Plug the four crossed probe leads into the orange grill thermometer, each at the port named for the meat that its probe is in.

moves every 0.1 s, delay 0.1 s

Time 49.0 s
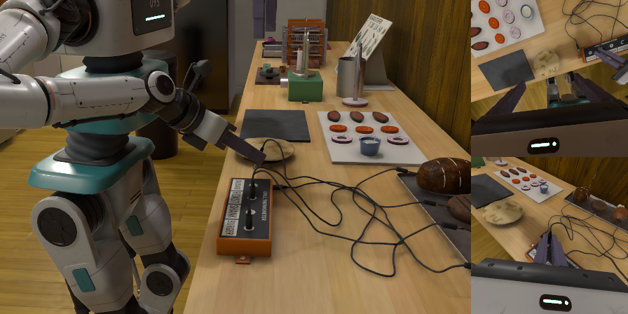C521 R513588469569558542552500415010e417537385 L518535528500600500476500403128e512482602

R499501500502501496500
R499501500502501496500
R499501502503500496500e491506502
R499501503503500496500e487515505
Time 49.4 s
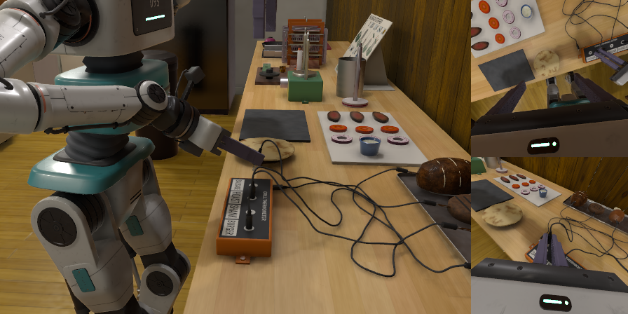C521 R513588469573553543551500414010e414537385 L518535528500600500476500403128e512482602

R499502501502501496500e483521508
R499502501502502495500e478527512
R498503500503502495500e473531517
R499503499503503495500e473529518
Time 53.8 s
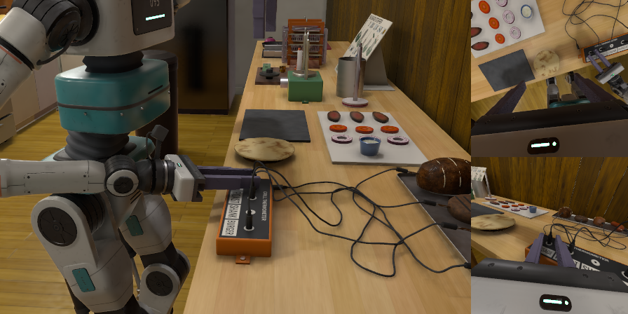C521 R511599469592517535535500406030e379574421 L518535528500600500476500403128e512482602

R492490496498493505500e504480473
R493487497496490508500e512473462
R495485499495488511500
R498484500494488512500
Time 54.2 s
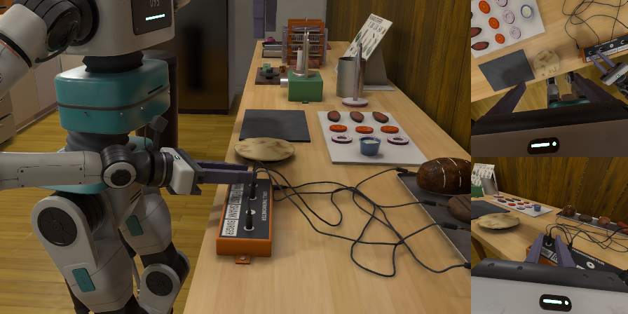C521 R509596468587525543544500410030e382566411 L518535528500600500476500403128e512482602

R500484501493488512500
R502485502491489512500e541464465
R504486503490490513500e540479477
R506487504490492513500e539501491
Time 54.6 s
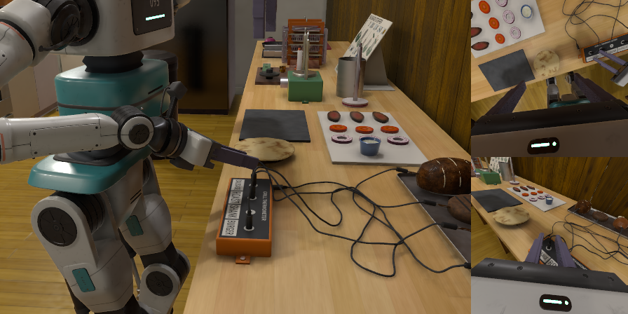C521 R509589469572545553560500420030e397550393 L518535528500600500476500403128e512482602

R507488505490494513500e544518501
R509490506489496514500e554526507
R510492507488497514500
R511495508487500514500
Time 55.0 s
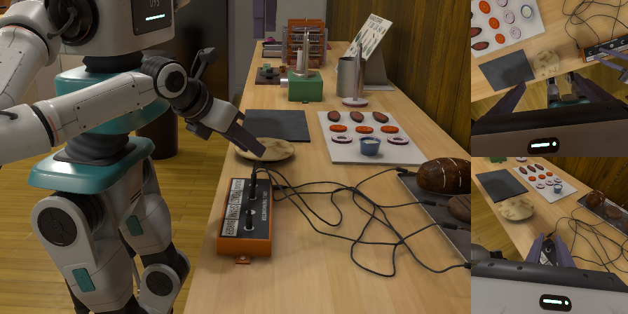C521 R511584471555567550567501426030e417556392 L518535528500600500476500403128e512482602

R511498508487503514500
R511500507488505513500
R511502506489507513500
R511505507489509513500
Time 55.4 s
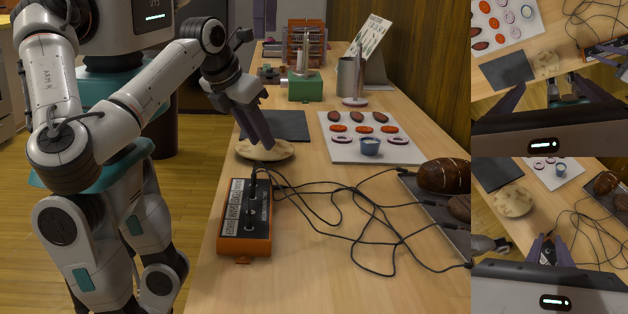C521 R516583475540585535564501424030e446561401 L518535528500600500476500403128e512482602

R511508507490511512500e545489524
R509511507492512512500e537482517
R508513506493512512500e531478514
R508515505494513512500e526478512
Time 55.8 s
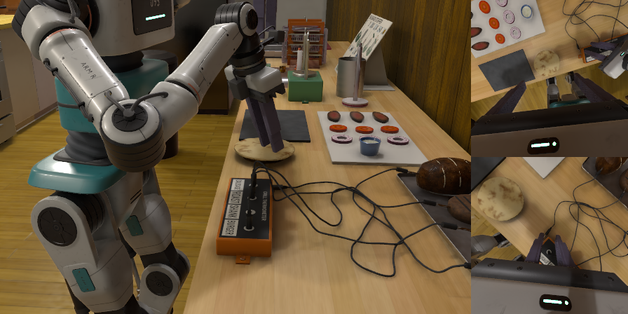C521 R521586478526595516551500414030e467556411 L518535528500600500476500403128e512482602

R507516504495514511500e522480512
R505518504496514511500e518482510
R504518503497515510500e516483510
R503518502498515510500e513489511
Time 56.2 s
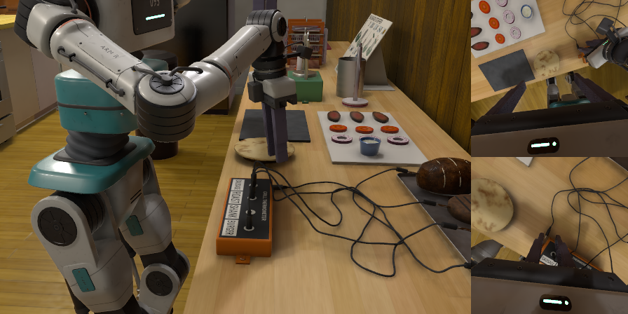C521 R524594480510599503533500405030e477547417 L518535528500600500476500403128e512482602

R502518501498515510500e509498512
R501518501499513508500
R500516501500509506500
R500509500500505503500
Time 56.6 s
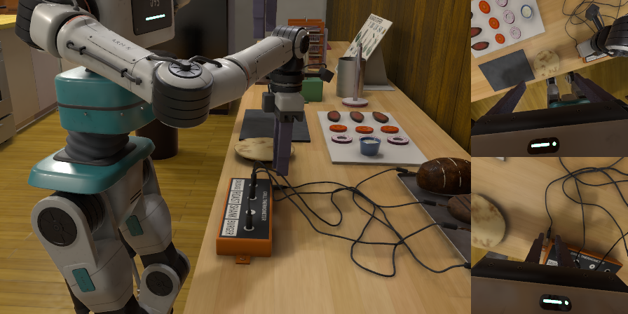C521 R525602481496600499511500401030e482545422 L518535528500600500476500403128e512482602

R500503500
hold
hold
R500507500
